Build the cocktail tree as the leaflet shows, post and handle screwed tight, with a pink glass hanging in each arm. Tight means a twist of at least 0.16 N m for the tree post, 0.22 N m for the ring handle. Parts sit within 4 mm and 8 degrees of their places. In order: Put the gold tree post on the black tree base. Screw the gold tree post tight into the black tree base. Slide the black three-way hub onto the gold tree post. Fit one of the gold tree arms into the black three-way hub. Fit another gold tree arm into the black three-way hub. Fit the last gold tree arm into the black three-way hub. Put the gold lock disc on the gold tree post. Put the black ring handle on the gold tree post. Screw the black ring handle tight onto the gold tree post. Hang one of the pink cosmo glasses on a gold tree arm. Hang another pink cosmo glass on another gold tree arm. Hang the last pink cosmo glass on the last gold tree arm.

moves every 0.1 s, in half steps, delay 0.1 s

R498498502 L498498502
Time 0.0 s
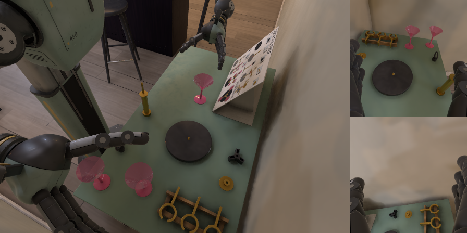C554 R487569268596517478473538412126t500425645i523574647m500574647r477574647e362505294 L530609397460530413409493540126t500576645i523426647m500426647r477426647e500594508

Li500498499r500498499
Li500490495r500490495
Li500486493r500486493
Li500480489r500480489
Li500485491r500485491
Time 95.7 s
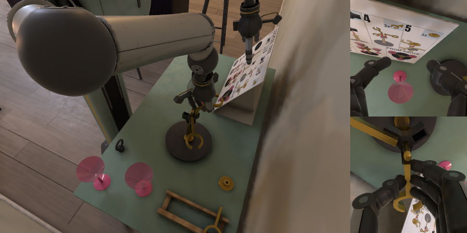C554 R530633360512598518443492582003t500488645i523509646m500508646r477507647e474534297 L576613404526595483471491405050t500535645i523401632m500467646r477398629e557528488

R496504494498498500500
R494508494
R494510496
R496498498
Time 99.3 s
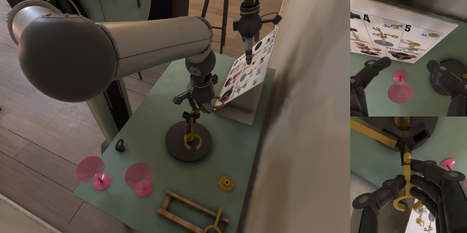C554 R530635360515597517447493584003t500488645i523509646m500508646r477507647e474536296 L576613404526595483471491405050t500535645i523401632m500467646r477398629e557528488

R498510500
R496510500
R496508502
R498506500
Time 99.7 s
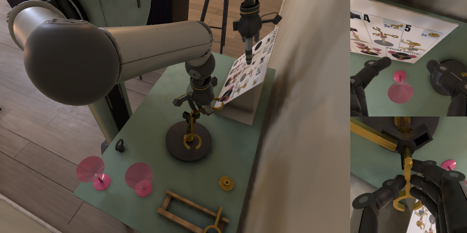C554 R530637360515597517447493584003t500488645i523509646m500508646r477507647e475538296 L576613404526595483471491405050t500535645i523401632m500467646r477398629e557528488

R498506500
R498498500
hold
hold
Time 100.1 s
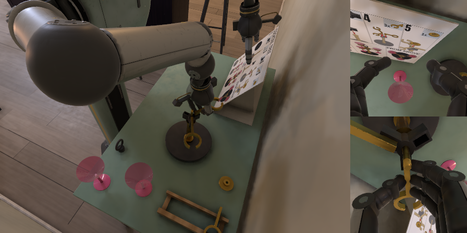C554 R530637360515597517447493584003t500488645i523509646m500508646r477507647e475538296 L576613404526595483471491405050t500535645i523401632m500467646r477398629e557528488

hold
hold
hold
Rt500511496i500494497m500493497r500493497
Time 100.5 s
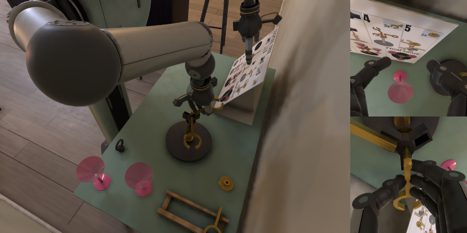C554 R530637360515597517447493584003t500488645i523509646m500508646r477507646e475538296 L576613404526595483471491405050t500535645i523401632m500467646r477398629e557528488

Rt500503499i500498499m500498499r500498499
Rt500499500i500501500m500501500r500501500
hold
Rt500499500i500501500m500501500r500501500
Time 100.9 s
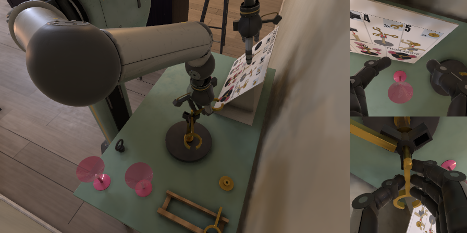C554 R530637360515597517447493584006t500486645i523510646m500510647r477508647e475538296 L576613404526595483471491405050t500535645i523401632m500467646r477398629e557528488

Ri500501500m500501500r500502500
Rt500497500i500504500m500504500r500504500
R498500500500500502500t500495499i500505500m500505500r500507500
Rm500505500
Rt500498500r500505500
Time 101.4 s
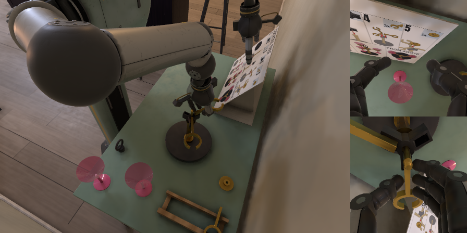C554 R530638360514597517447493584013t500483645i523514646m500513647r477512646e475538296 L576613404526595483471491405050t500535645i523401632m500467646r477398629e557528488

hold
Rt500501500
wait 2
R496494500t500498500i500503500m500503500r500503500
R494480498t500495500i500505500m500505500r500505500
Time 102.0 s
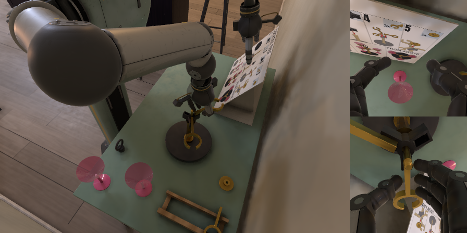C554 R530638360514597517447493584016t500482645i523516646m500516647r477516647e475538296 L576613404526595483471491405050t500535645i523401632m500467646r477398629e557528488

R496466490500502498500m500505500
R506456472498510500500
R521454454496522500500
R533464443492536496500
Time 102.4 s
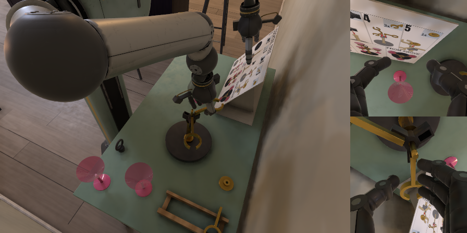C554 R532629354516598515454494589026t500477645i523521646m500521647r477521647e471533294 L576613404526595483471491405050t500535645i523401632m500467646r477398629e557528488

R541480437488548492500
R541498437488556488500e506496506
R541510433492566486500e506504502
R535520431498568486500
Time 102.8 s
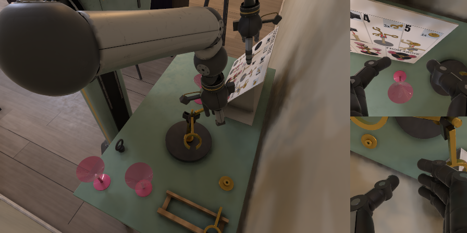C554 R542628340527596499494502600026t500477645i523521646m500521647r477521647e470532295 L576613404526595483471491405050t500535645i523401632m500467646r477398629e557528488

R529528431504566486500
R525534430508566490500
R519538432512564492500
R515542432514564492500e494536484
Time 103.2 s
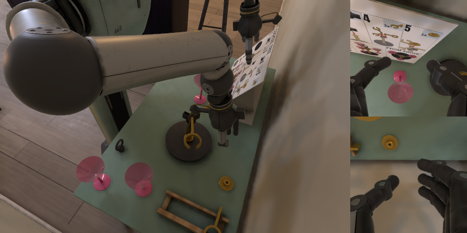C554 R549635324531595491543495590026t500477645i523521646m500521647r477521647e470540292 L576613404526595483471491405050t500535645i523401632m500467646r477398629e557528488

R511546432516564490500
R505546434516564490500
R501548434516564492500
R497548434514564492500
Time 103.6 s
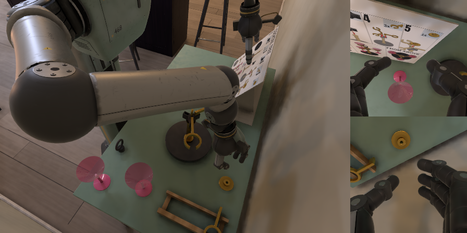C554 R551646309531594488579482558026t500477645i523521646m500521647r477521647e467549288 L576613404526595483471491405050t500535645i523401632m500467646r477398629e557528488

R491550434516566492500e490542488
R487550436518564496500e490538490
R485548436520564502500e498534496
R483548436524566510500
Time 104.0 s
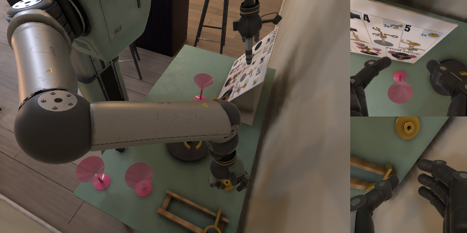C554 R549656297527595486595476517026t500477645i523521646m500521647r477521647e465556285 L576613404526595483471491405050t500535645i523401632m500467646r477398629e557528488

R481546438526564518500
R481538446524554522500
R483530454518544524500
R487518466512532520500
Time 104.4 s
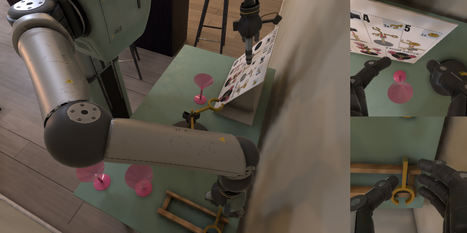C554 R545666282506600497594494467026t500477645i523521646m500521647r477521647e472565289 L576613404526595483471491405050t500535645i523401632m500467646r477398629e557528488

R492508478508520512500
hold
R496500498500502502500
hold
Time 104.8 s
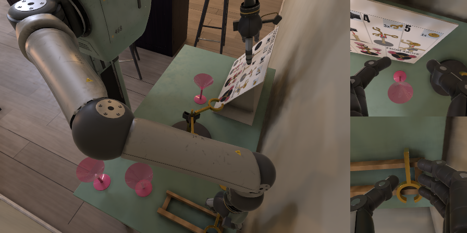C554 R544668279500600501591500458026t500477645i523521646m500521647r477521647e477567292 L576613404526595483471491405050t500535645i523401632m500467646r477398629e557528488

hold
hold
hold
R498498504
hold
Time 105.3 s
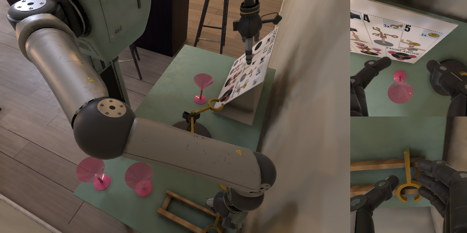C554 R544668279500600500591501458026t500477645i523521646m500521647r477521647e477567292 L576613404526595483471491405050t500535645i523401632m500467646r477398629e557528488

hold
R498514500
R500530500500502498500
R498538502
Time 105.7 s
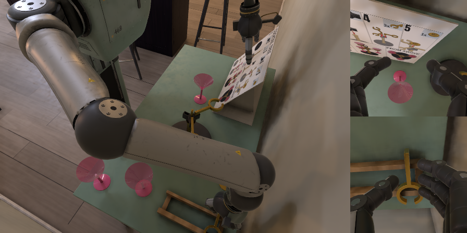C554 R544671279500600500591500458026t500477645i523521646m500521647r477521647e477569293 L576613404526595483471491405050t500535645i523401632m500467646r477398629e557528488

R500534500t500502500i500499500m500498500r500498500
R498530502498500500500t500505500i500496500m500495500r500495500
R498518502m500495500
R498510502t500505500i500496500m500495500r500495500
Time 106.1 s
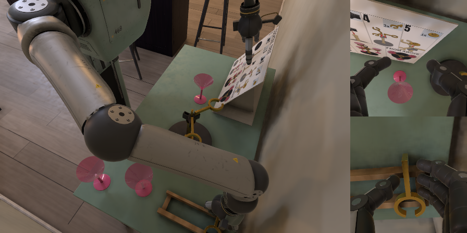C554 R544678279500600500590500457020t500480645i523518646m500518647r477518647e478573294 L576613404526595483471491405050t500535645i523401632m500467646r477398629e557528488

Rt500505500i500496500m500495500r500495500
Rt500505500i500496500m500495500r500495500
Rt500505500i500496500m500495500r500495500
Rt500505500i500496500m500495500r500495500
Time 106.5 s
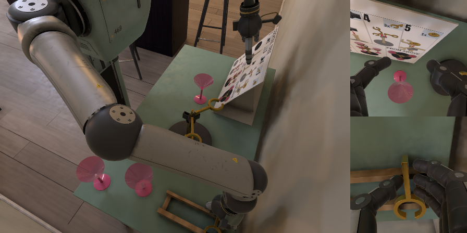C554 R544678279500600500590500457012t500484645i523515646m500513647r477513647e479573294 L576613404526595483471491405050t500535645i523401632m500467646r477398629e557528488

Rt500505500i500496500m500495500r500495500
Rt500505500i500496500m500495500r500495500
Rt500501500i500496501m500497500r500499500
Ri500496500m500500499
